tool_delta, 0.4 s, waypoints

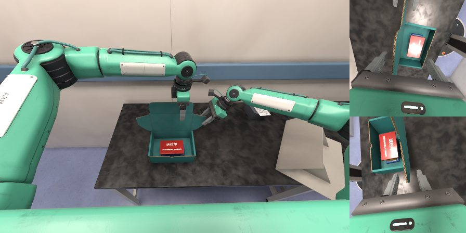R 156 541 450, -58 82 -4, -4 2 100, 45. L 31 427 417, 0 100 0, 3 0 -100, 100. Base. Head -1 49. Camera 728, 0 75 66, 100 0 0

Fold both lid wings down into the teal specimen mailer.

R500500500499500500457 L500500500499500500500 B500500500
